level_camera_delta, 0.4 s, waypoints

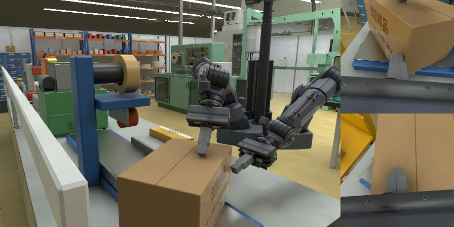R 83 233 616, -22 77 -60, -94 -2 33, 0. L 194 316 689, -77 33 -54, -57 0 82, 0. Camera 431, 0 21 98, 100 0 0

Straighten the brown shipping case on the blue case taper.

R484494509510499495505 L500502483500505500500
